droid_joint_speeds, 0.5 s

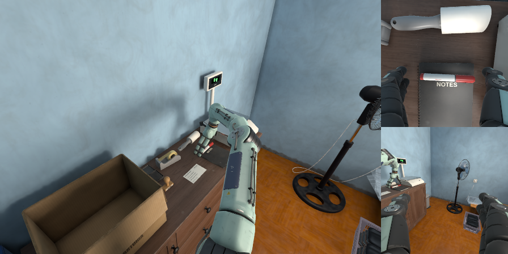R joints 3 23 -5 146 82 77 -109, 469 -15 280, 41 91 -10, 91 -41 0, 152, tips 0 -92 177, 15 90 178, -15 90 178. L joints 58 58 -63 46 20 79 115, 137 974 44, -19 13 -97, 60 80 -1, 152, tips 0 98 173, 15 -96 175, -15 -97 175. Torso joints 499. Camera -24 88 804, 6 82 -57, 100 -7 0

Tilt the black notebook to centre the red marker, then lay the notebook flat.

[0.00, 0.00, 0.00, 0.00, 0.00, 0.00, 0.00, 0.00, 0.000, 0.000, 0.000, 0.000, 0.000, 0.000, 0.000, 0.000, 0.000, 0.30, 0.12, 0.15, -0.41, 0.02, 0.34, -0.11, 0.00, 0.000, 0.000, 0.000, 0.000, 0.000, 0.000, 0.000, 0.000, 0.000, 0.000]
